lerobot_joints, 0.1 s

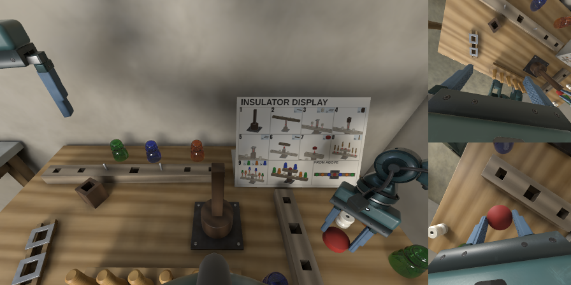R joints 102 76 -124 118 -77 71 -98, 312 -300 75, -23 25 -94, 73 68 0, 53. L joints 126 63 -92 108 116 -113 65, 367 301 380, -1 0 -100, 27 -96 0, 110. Torso joints 356. Base. Head 0 40. Camera 114 0 533, 77 0 -64, 0 -100 0
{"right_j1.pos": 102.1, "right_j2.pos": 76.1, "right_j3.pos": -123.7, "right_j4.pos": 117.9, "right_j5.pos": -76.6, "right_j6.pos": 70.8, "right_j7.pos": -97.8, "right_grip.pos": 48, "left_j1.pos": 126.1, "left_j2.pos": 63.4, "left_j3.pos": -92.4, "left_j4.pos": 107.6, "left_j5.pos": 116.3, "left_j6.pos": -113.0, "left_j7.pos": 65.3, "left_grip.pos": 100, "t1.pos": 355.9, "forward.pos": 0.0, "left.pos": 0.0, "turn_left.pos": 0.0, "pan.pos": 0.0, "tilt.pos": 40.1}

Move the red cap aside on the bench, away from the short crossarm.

{"right_j1.pos": 98.2, "right_j2.pos": 79.0, "right_j3.pos": -124.5, "right_j4.pos": 117.8, "right_j5.pos": -80.1, "right_j6.pos": 68.8, "right_j7.pos": -100.4, "right_grip.pos": 39, "left_j1.pos": 126.2, "left_j2.pos": 63.3, "left_j3.pos": -92.4, "left_j4.pos": 107.3, "left_j5.pos": 116.4, "left_j6.pos": -113.2, "left_j7.pos": 65.2, "left_grip.pos": 100, "t1.pos": 354.6, "forward.pos": 0.0, "left.pos": 0.1, "turn_left.pos": 0.0, "pan.pos": 0.2, "tilt.pos": 40.2}
